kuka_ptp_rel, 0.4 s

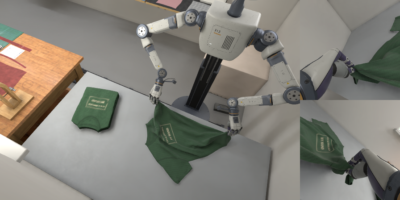R joints 30 62 -82 111 -22 -44 97, 462 -256 122, 27 4 -96, 96 12 27, 1, tips 13 36 125, 21 52 126, 2 53 127, -13 48 122, -27 49 109. L joints 62 50 -123 112 -2 -85 134, 446 300 121, 23 15 -96, -82 -50 -27, 0, tips 16 -37 125, 21 -51 126, 9 -51 126, -13 -47 122, -28 -49 109. Torso joints 905. Base. Camera 1159 -1 1299, -50 -22 -84, -45 89 4

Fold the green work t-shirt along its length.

R: PTP_REL {A1 -1.62, A2 -0.17, A3 -0.35, A4 -0.28, A5 -1.62, A6 -0.37, A7 1.07}
R: GRIP(0.0)
L: PTP_REL {A1 -3.77, A2 0.56, A3 2.29, A4 -0.34, A5 -1.86, A6 0.03, A7 -0.50}
